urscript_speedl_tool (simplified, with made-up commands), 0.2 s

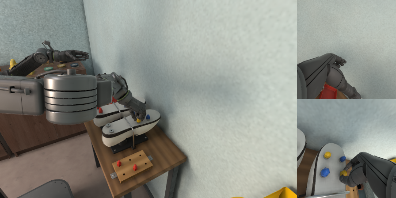R -30 455 562, 0 100 0, 100 0 -1, 6, tips 14 27 104, 14 54 105, 5 36 53, -8 33 48, -18 34 43. L -369 291 901, 93 9 -36, -36 -2 -93, 81, tips 13 10 103, 18 -89 104, 3 -89 105, -11 -90 102, -24 -88 86. Base. Camera 592, 2 53 85, 100 -3 0

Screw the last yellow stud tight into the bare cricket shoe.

right: speedl(in_tool([0.001, 0.001, 0.003, 0.00, -0.01, -1.85]), a=5)
right: rq_move(226)
right: set_thumb([-0.002, -0.009, 0.000])
right: set_index([0.000, 0.010, 0.000])
right: set_middle([0.000, 0.000, 0.000])
right: set_ring([0.000, 0.000, 0.000])
right: set_little([0.000, 0.000, 0.000])
left: speedl(in_tool([0.000, 0.000, 0.000, 0.00, 0.00, 0.00]), a=5)
left: rq_move(0)
left: set_thumb([0.000, 0.000, 0.000])
left: set_index([0.000, 0.000, 0.000])
left: set_middle([0.000, 0.000, 0.000])
left: set_ring([0.000, 0.000, 0.000])
left: set_little([0.000, 0.000, 0.000])
set_base([0.000, 0.000, 0.00])
